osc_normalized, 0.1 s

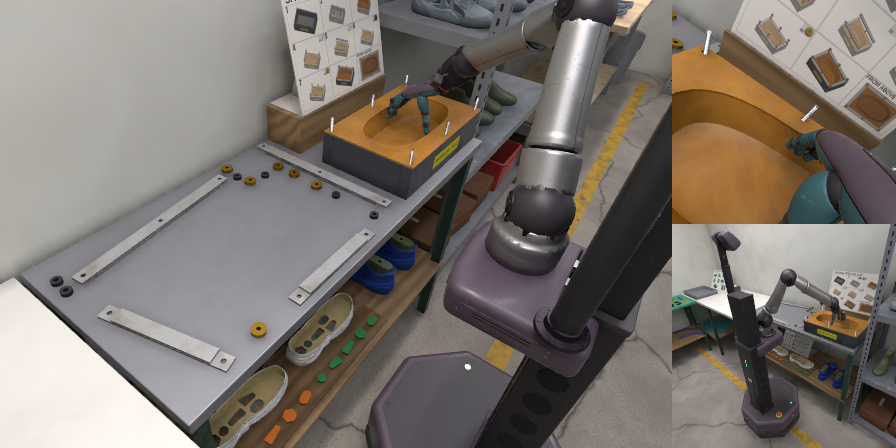R 495 -321 911, 3 7 -100, 100 -3 2, 96, tips 15 -14 123, 21 110 122, 4 111 123, -13 109 120, -28 106 101. Base. Camera 0 777 1509, 42 -65 -64, -81 -59 7

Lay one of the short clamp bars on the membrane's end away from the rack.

[0.000, 0.001, 0.046, 0.000, 0.000, 0.000, -1.00, 0.000, 0.000, 0.000, 0.000, 0.000, 0.000, -0.003, -0.011, 0.005, 0.000, 0.000, 0.000, 0.000, 0.000, 0.000, 0.000, 0.000, 0.000]
